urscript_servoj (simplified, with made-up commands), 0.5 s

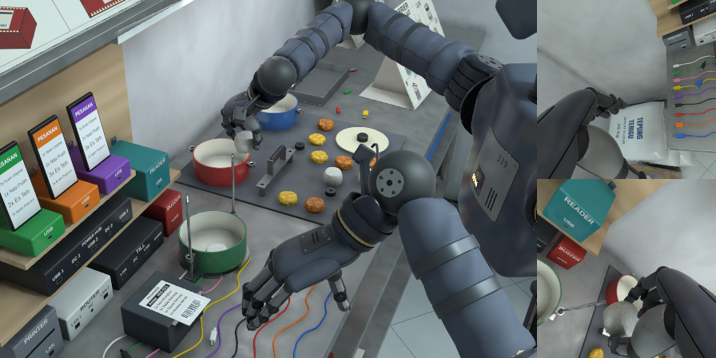R joints 107 57 -107 113 61 -100 89, 510 -344 255, -17 -19 -97, 76 -65 0, 27, tips 15 17 124, 15 75 125, 6 44 69, -10 40 62, -21 40 56. L joints 75 61 -42 124 71 -102 51, 475 270 374, 0 0 -100, -100 0 0, 96, tips 15 12 123, 21 -106 124, 4 -106 125, -13 -107 122, -28 -104 102. Torso joints 788. Base. Camera 575 861 973, -8 -82 -56, -100 8 2
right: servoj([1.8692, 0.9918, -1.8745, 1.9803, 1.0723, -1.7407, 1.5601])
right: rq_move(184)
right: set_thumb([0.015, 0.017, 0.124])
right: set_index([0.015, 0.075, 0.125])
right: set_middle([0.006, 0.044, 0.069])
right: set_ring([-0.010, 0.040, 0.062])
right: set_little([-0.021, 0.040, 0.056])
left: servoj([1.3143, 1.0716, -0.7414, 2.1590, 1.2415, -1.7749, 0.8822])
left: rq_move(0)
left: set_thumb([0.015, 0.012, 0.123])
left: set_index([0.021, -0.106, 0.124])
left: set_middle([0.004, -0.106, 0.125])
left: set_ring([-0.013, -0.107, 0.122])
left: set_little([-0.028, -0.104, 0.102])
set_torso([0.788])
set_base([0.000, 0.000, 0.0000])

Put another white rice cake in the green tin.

right: servoj([1.8862, 0.7220, -1.9226, 1.7175, 1.2760, -1.8754, 1.8760])
right: rq_move(222)
right: set_thumb([0.015, 0.020, 0.124])
right: set_index([0.015, 0.072, 0.125])
left: servoj([1.3113, 1.0738, -0.7414, 2.1615, 1.2410, -1.7723, 0.8833])
set_torso([0.789])
